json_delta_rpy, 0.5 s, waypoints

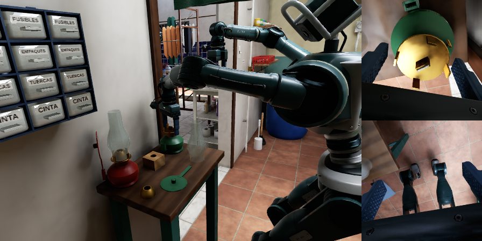R 477 -65 317, 0 0 -100, 0 -100 0, 110. L 579 186 104, 0 0 -100, 94 -35 0, 92. Base. Camera -46 884 459, 60 -74 -32, -79 -61 -5

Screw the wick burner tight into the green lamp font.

{"right": {"position": {"x": 0.1, "y": 0.1, "z": -0.1}}, "left": {"position": {"x": 0.5, "y": -0.8, "z": 0.1}, "rotation": {"roll": 0.0, "pitch": 0.0, "yaw": 0.8}, "grip": 0.73}, "base": {"forward": 0.0, "left": -0.1, "turn_left": 0.0}}
